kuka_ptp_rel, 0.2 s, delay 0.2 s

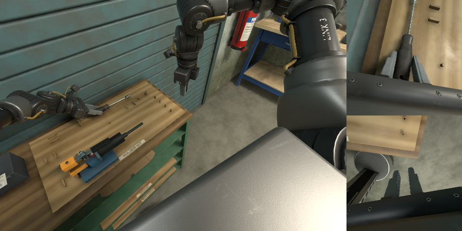R joints 121 41 -118 116 -73 17 127, 477 -299 191, 0 0 -100, 56 -83 0, 19. L joints 86 10 -128 47 -12 39 -99, 719 64 31, 13 -65 -75, -98 -21 1, 33. Torso joints 751. Base. Head -30 52. Camera 116 -38 590, 53 -31 -79, -50 -87 0

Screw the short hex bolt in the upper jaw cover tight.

R: PTP_REL {A1 -0.01, A2 -0.07, A3 0.01, A4 -0.05, A5 -0.01, A6 0.02, A7 0.02}
L: PTP_REL {A1 3.79, A2 3.42, A3 0.91, A4 9.32, A5 -1.29, A6 -4.40, A7 0.99}
L: GRIP(0.7)
